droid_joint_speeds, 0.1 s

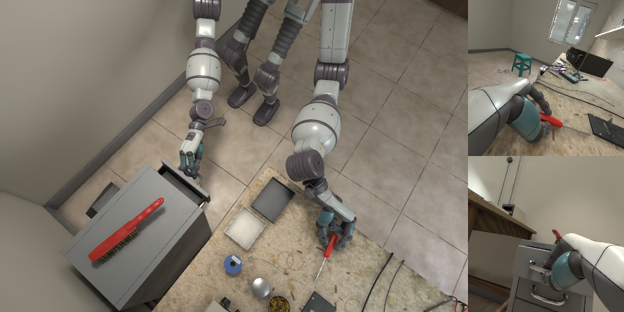R joints 35 2 -38 74 69 14 -39, 696 172 27, 57 51 -64, 75 -1 66, 0, tips 20 53 151, 30 66 155, 6 60 152. L joints 33 19 19 101 -32 -78 120, 639 691 226, 64 39 -66, 53 -85 0, 1, tips 18 -42 151, 32 -73 154, 8 -55 80. Torso joints 408. Camera 903 507 1146, -30 -21 -93, -62 78 2

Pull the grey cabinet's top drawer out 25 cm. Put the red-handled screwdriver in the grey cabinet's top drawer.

[-0.43, 0.03, 0.02, 0.42, 0.03, 0.03, -0.28, 1.00, 0.003, 0.019, -0.005, 0.008, -0.011, 0.003, 0.001, -0.018, -0.008, 0.00, 0.08, 0.05, 0.25, 0.17, -0.15, -0.22, 1.00, 0.000, 0.074, 0.027, -0.019, -0.057, 0.030, 0.000, -0.003, -0.018, 0.002]
